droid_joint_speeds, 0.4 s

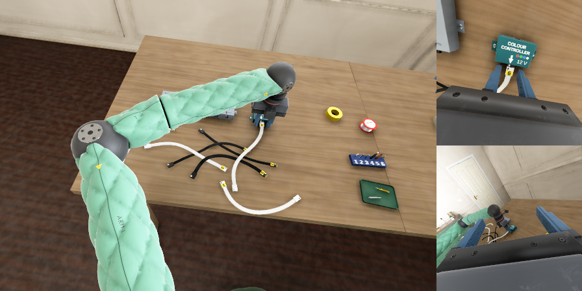R joints 17 75 11 129 -78 35 10, 639 -366 325, 70 71 -7, 67 -69 -26, 110. L joints 90 26 -86 99 -90 94 61, 764 -19 27, 0 0 -100, -20 -98 0, 34. Torso joints 451. Camera 278 239 660, 53 -12 -84, -10 -99 8

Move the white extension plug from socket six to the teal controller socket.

[0.01, 0.01, 0.00, 0.00, 0.00, 0.00, 0.00, 0.00, 0.19, -0.02, 0.08, -0.05, 0.19, 0.14, -0.01, 0.19, -0.004]
